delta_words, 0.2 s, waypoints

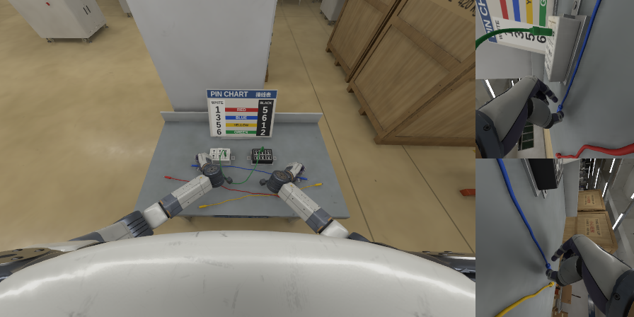R 310 726 347, 72 69 -8, 20 -9 98, 11, tips 15 28 125, 15 64 126, 6 44 74, -10 40 66, -22 39 60. L -205 728 413, -68 72 15, -12 9 -99, 12, tips 15 -27 124, 15 -65 126, 7 -43 74, -10 -40 66, -21 -39 60. Base. Head 0 58. Camera 750, 0 85 53, 100 0 0

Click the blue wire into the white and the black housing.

R down 8 near 1 tipright 2 close 7t500505500i501493500m500500499r500500500l500500500 L down 8 away 1 ccw 1 tipleft 3 close 6t500496500i501506500m500500500r500500499l500500499 B500500500 E499500
